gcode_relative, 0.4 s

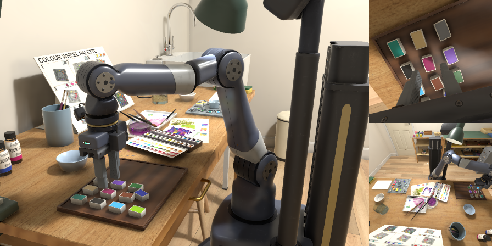R 330 418 55, -1 -2 -100, -6 -100 2, 35. Base. Camera -57 970 402, 33 -89 -32, -94 -35 -1

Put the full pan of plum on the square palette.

G91 G1 X-0.7 Y2.6 Z-4.7 A0.2 B-0.1 C0.0 S35.0
